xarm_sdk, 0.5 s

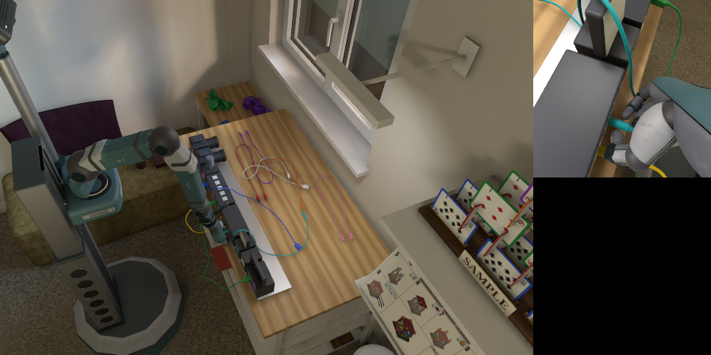R 505 -182 826, 42 46 -78, -12 -83 -55, 11, tips 17 29 107, 18 65 107, 6 45 71. Base. Camera 211 -1169 2351, 29 59 -75, 92 -40 4
arm.set_servo_cartesian([505.4, -182.1, 826.4, -145.0, -17.3, -19.8])
arm.set_gripper_position(98)
arm.move_thumb(17.2, 28.9, 107.3)
arm.move_index(17.5, 65.5, 107.5)
arm.move_middle(6.3, 44.6, 71.0)
base.move(0.0, 0.0, 0.0)

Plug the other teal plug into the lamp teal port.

arm.set_servo_cartesian([505.5, -185.0, 831.1, -145.0, -17.3, -20.0])
arm.set_gripper_position(124)
arm.move_thumb(17.2, 26.1, 106.7)
arm.move_index(17.0, 67.0, 107.6)
arm.move_middle(6.3, 44.1, 73.3)
base.move(0.1, 0.0, 0.0)
